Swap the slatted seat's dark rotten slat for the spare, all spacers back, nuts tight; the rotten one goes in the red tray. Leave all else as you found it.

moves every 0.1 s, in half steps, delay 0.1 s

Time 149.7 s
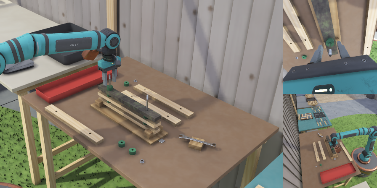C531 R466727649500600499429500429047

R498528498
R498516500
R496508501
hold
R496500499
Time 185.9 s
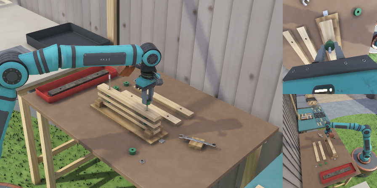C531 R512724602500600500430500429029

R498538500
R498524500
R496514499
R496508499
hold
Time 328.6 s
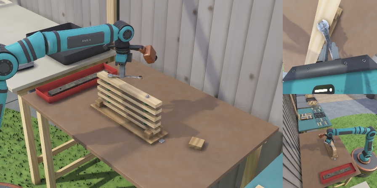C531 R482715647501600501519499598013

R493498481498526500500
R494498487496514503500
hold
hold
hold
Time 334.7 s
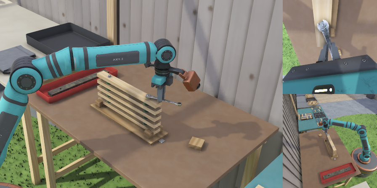C531 R527715595500600501552499586013

R478496475498550502500
R477496477498550502500
R475496479498550502500
R473496480498550502500
R471496482498550502500
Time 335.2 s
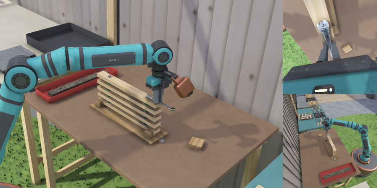C531 R523715591501600501578499563013

R470496484498552502500
R470496484500552502500
R468496486500550502500
R468496488500548502500
R473496492498538502500
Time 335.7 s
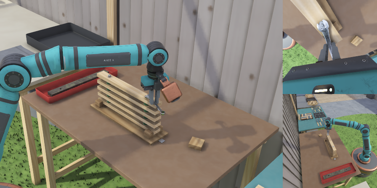C531 R519715588501600500595499532013

R479496495498528502500
hold
hold
hold
R492496499
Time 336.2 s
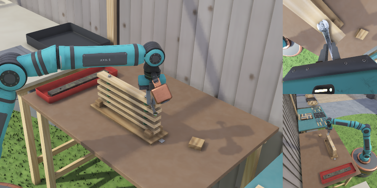C531 R516715587501600500599499514013

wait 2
R498496500500492502500
R502496500500484502500
R509494491500484502500
R514492482
R513480478
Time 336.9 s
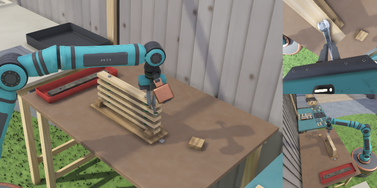C531 R516715587500600500598500520013

R512468482500498500500
R529458490500494500500
R553456493500486500500
R590472493500472500500
R618494492500458500500
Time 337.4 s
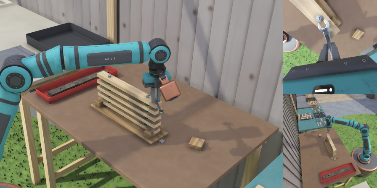C531 R522709583500600500597500524013

R632520492500450500500
R634540491500446500500
R624560493502444498500
R614578492502444498500
R596596493502444498500
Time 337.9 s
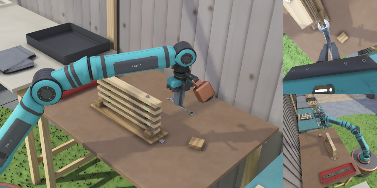C531 R548713582499600500583501555013

R580612493500446498500
R562624495500446498500
R544630496500446500500
R528628498500452500500
R516618498500462500500
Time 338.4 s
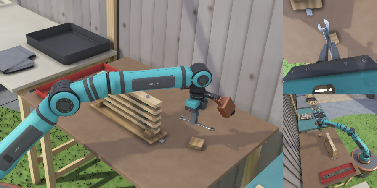C531 R564737580500600500555500583013

R506594499500476498500
R502568498
R498542498
R498526498
R498514500
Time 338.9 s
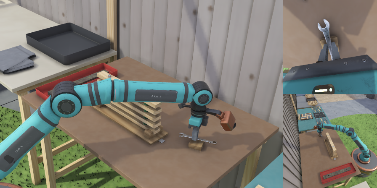C531 R567757580500600500539500592013

R498508500
hold
hold
R498498500502500500516
hold
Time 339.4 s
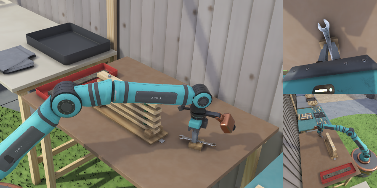C531 R567759580500600500539500592013

hold
hold
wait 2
R496482499
R495462497
R489428491
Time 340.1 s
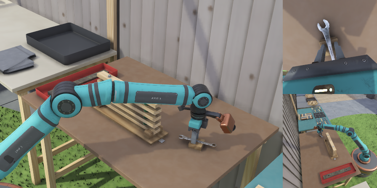C531 R567758580500600500539500592029

R484400484
R475380477
R470368472
R467362468
R465364467
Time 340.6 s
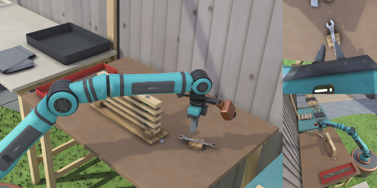C531 R562734576500600500539499592029

R467374468
R470386472
R477410477
R481434482
R488458489
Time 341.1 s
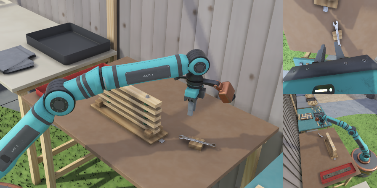C531 R557713571500600500539499592029

R491472493
R494480497
R494486497
hold
hold
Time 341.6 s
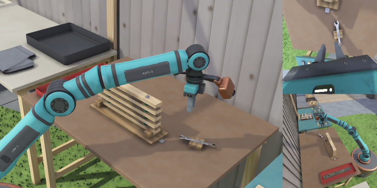C531 R556709570500600500539500592029

hold
hold
hold
hold
hold
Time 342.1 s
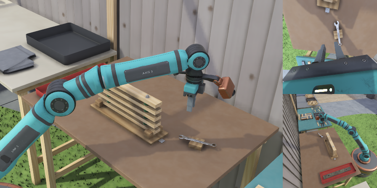C531 R556709570500600500539500592029

hold
hold
hold
hold
hold
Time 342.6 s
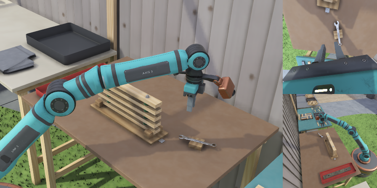C531 R556709570500600500539500592029

done
